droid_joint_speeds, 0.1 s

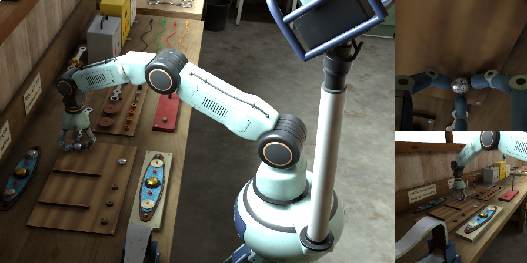R joints 26 57 55 4 62 -5, 578 -298 6, -1 0 -100, 92 -39 0, 32, tips 0 -24 132, 21 12 132, -21 12 133. Torso joints 273. Base. Camera 379 1095 1090, -12 -80 -59, -99 9 8

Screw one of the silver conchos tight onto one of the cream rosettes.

[0.00, 0.01, 0.00, 0.00, -0.02, 0.00, 0.82, 0.000, 0.014, 0.000, -0.022, -0.012, 0.001, 0.030, -0.017, -0.009, 0.000, 0.000, 0.000, 0.00]
